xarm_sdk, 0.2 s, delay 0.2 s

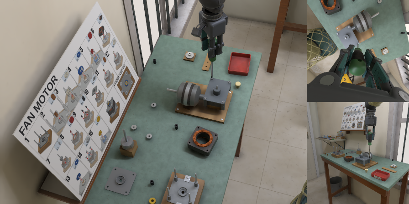R 685 -161 246, -2 0 -100, 72 -70 -1, 31. Camera 446 786 1278, 27 -53 -80, -93 -34 -9
arm.set_servo_cartesian([684.8, -160.8, 246.0, -179.5, 0.8, 45.8])
arm.set_gripper_position(232)

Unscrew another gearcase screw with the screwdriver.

arm.set_servo_cartesian([685.6, -162.5, 250.9, -179.9, 1.0, 4.8])
arm.set_gripper_position(150)
